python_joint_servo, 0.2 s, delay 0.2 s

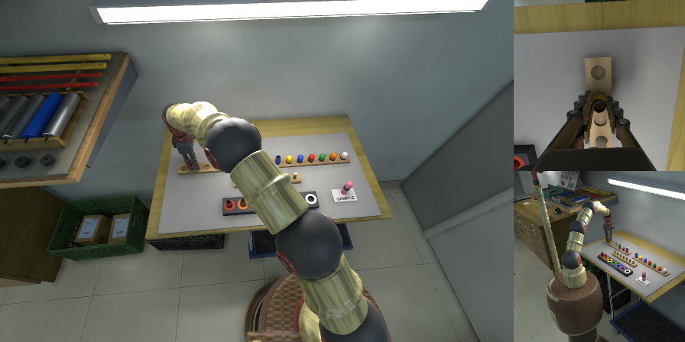R joints -40 47 17 58 1 58 -57, 609 493 58, -1 0 -100, 99 12 -1, 23. Torso joints 286. Camera 50 201 859, 55 1 -83, 3 -100 0
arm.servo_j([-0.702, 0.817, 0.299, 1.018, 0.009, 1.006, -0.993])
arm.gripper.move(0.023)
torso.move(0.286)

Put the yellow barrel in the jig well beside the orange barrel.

arm.servo_j([-0.701, 0.787, 0.295, 1.033, 0.009, 1.025, -0.994])
arm.gripper.move(0.000)
